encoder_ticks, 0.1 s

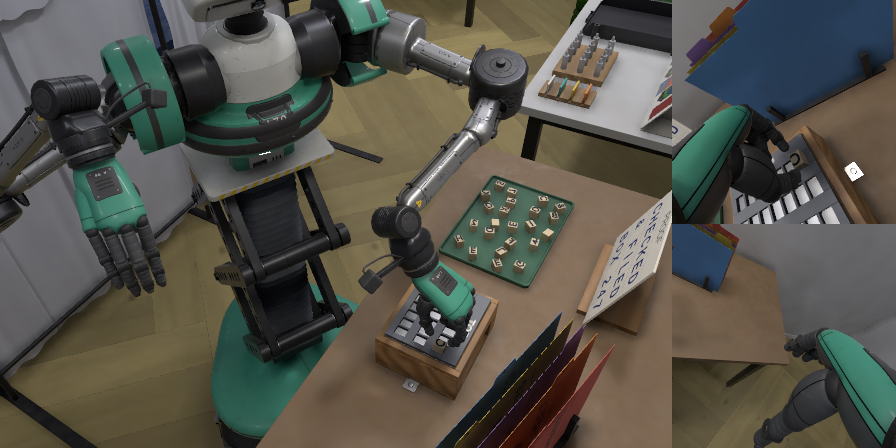R joints 23 71 24 139 80 -105 41, 352 -302 366, 0 0 -100, 100 0 0, 96, tips 15 -12 123, 21 106 124, 4 106 125, -13 107 122, -28 104 102. L joints 92 30 -101 100 48 -84 102, 534 84 117, -2 0 -100, -90 -44 2, 14, tips 16 -27 124, 15 -67 125, 7 -44 68, -10 -41 60, -21 -40 55. Torso joints 270. Base. Camera 983 -316 954, -64 31 -70, 48 88 -5
2310,2855,2320,3632,2960,849,2512,96,15,-12,123,21,106,124,4,106,125,-13,107,122,-28,104,102,3090,2394,899,3187,2599,1088,3210,14,16,-27,124,15,-67,125,7,-44,68,-10,-41,60,-21,-40,55,270,0,0,2048

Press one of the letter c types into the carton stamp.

2309,2854,2321,3632,2959,848,2512,96,15,-12,123,21,106,124,4,106,125,-13,107,122,-28,104,102,3099,2390,908,3185,2657,1077,3227,14,16,-27,124,15,-67,125,7,-42,71,-10,-41,61,-21,-40,56,270,0,0,2048
